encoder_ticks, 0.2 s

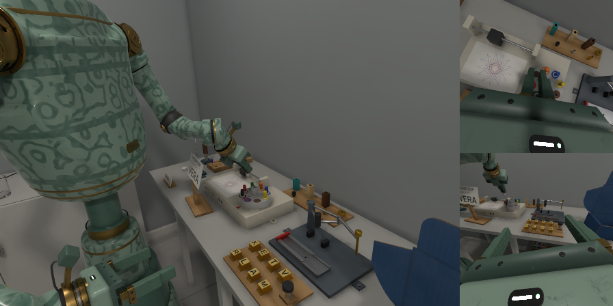R joints -28 25 6 91 147 -67 66, 298 -256 175, 65 76 -8, 75 -61 25, 110. L joints 16 18 -44 101 29 -125 -48, 419 221 162, 39 48 -79, 76 -65 -1, 10. Torso joints 516. Base. Camera 543 -630 543, -19 92 -35, 98 18 -8
1732,2329,2121,3088,3724,1289,2803,110,2232,2256,1546,3193,2372,629,1501,10,516,0,0,2048

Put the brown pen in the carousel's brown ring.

1734,2328,2120,3083,3725,1286,2802,110,2302,2223,1464,3121,2366,696,1463,0,518,0,0,2048
